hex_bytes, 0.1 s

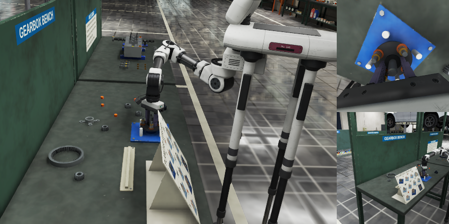R -33 725 1482, 0 100 0, -76 0 65, 41. Base. Camera 786, 3 41 91, 100 -7 0

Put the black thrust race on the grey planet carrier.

8008008008008008007D0800800800
